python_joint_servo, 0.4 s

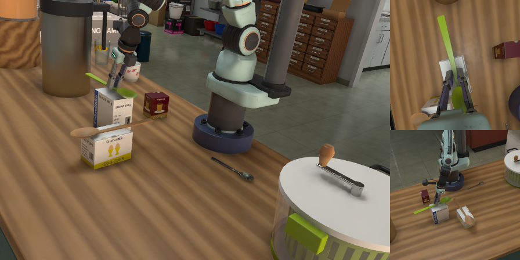R joints 5 21 -16 136 15 15 61, 253 -175 136, 3 -37 -93, -100 -8 0, 9. Camera 736 658 464, -63 -66 -41, -76 64 14
arm.servo_j([0.083, 0.360, -0.279, 2.366, 0.260, 0.260, 1.067])
arm.gripper.move(0.009)

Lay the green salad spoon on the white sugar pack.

arm.servo_j([0.088, 0.384, -0.277, 2.369, 0.251, 0.233, 1.076])
arm.gripper.move(0.000)
